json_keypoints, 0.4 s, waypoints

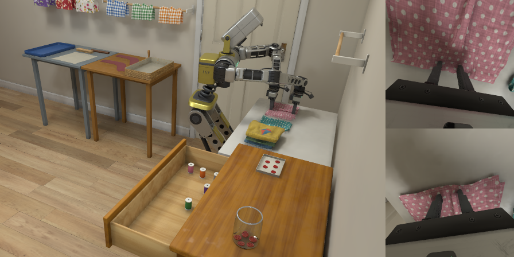R 516 59 776, -4 0 -100, -12 -99 0, 37. L 370 76 775, 4 0 -100, -13 -99 0, 36. Base. Camera 334 -2033 1644, -21 86 -46, 96 26 5
{"right": {"points": [520.5, 59.0, 895.7, 519.7, 87.6, 775.8, 512.6, 31.2, 775.8]}, "left": {"points": [365.2, 76.9, 894.6, 366.7, 48.6, 774.7, 374.0, 104.1, 774.7]}, "base": [0.0, 0.0, 0.000]}

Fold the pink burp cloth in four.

{"right": {"points": [520.4, 58.9, 894.1, 520.1, 91.1, 774.1, 512.1, 27.4, 774.2]}, "left": {"points": [365.7, 77.0, 893.6, 366.5, 44.9, 773.7, 374.8, 107.8, 773.7]}, "base": [0.2, 0.0, 0.000]}
